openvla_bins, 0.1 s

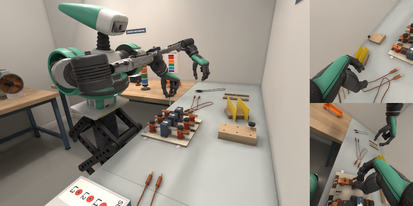R 75 -43 852, 7 94 35, 75 -27 60, 18, tips 16 30 124, 24 62 125, 6 64 125, -10 43 56, -22 42 51. L 265 -149 970, 6 93 36, -66 -23 71, 32, tips 15 -24 125, 23 -70 125, 6 -70 125, -10 -40 66, -22 -39 59. Base. Camera 1216, -6 -93 -36

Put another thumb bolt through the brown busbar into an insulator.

127 135 132 128 124 127 8 128 128 128 128 128 128 128 128 128 128 128 128 128 128 128 128 128 128 128 128 128 82 128 128 128 128 128 128 128 128 128 128 128 128 128 128 128 128 128 128
